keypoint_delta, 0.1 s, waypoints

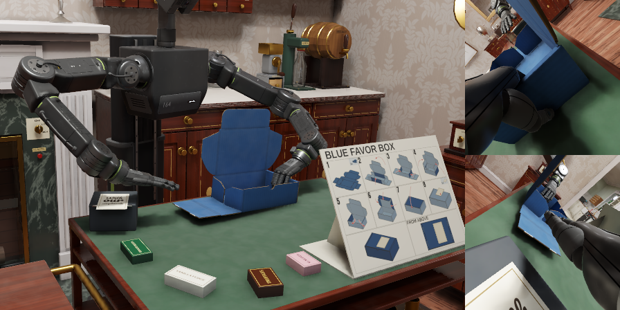R -209 496 1338, 25 96 13, 85 -28 44, 26, tips 46 87 62, 23 122 80, 4 129 86, -15 121 82, -33 103 71. L 175 542 1607, -15 98 -12, 79 19 58, 3, tips 15 -34 102, 19 -50 105, 3 -50 104, -10 -51 102, -24 -51 92. Base. Camera 556, 1 26 97, 100 -4 0

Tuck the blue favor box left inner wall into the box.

R531527523498500499491504495t500500500i500500500m500500500r500500500l500500500 L516511514466492473475488479t503477488i498515494m500507496r501501500l500502500 B500500500
